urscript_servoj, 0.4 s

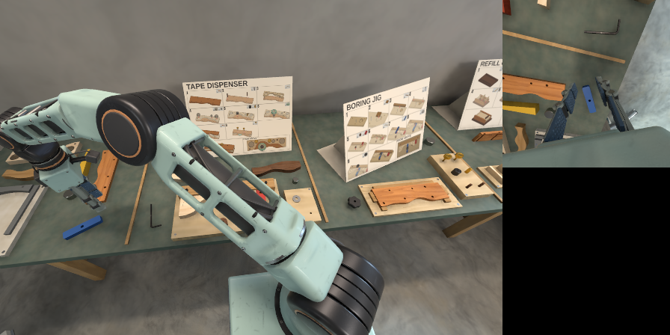R joints -47 59 27 55 -25 71 -48, 373 560 117, 0 0 -100, -88 -47 0, 46. Torso joints 430. Base. Camera -5 127 680, 62 -7 -78, -11 -99 0
servoj([-0.8118, 1.0274, 0.4722, 0.9676, -0.4306, 1.2311, -0.8410])
rq_move(171)
set_torso([0.430])
set_base([0.000, 0.000, 0.0000])

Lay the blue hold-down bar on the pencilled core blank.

servoj([-0.8095, 1.0252, 0.4729, 0.9715, -0.4299, 1.2290, -0.8417])
set_base([-0.020, 0.053, 0.0000])
